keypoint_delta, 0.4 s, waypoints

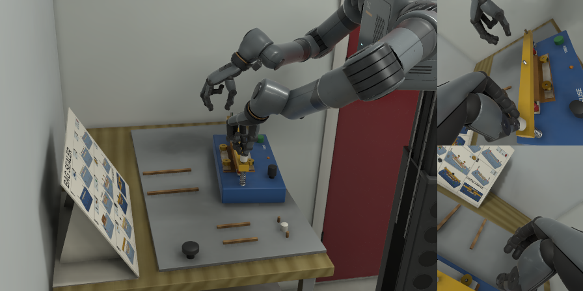R 22 631 1582, 0 100 0, -100 0 -4, 34, tips 16 22 124, 26 72 125, 6 72 125, -13 40 67. L 90 667 1355, -2 100 0, 57 1 -82, 0, tips 16 -37 123, 24 -51 124, 6 -51 123, -13 -40 64. Base. Camera 840, 1 44 90, 100 -3 0

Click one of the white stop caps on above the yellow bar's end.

R497500500505501499496501499t500500500i500501500m500501500r500500500 L499495498504500500504500500t501498499i500497500m500496501r500500500 B500500499
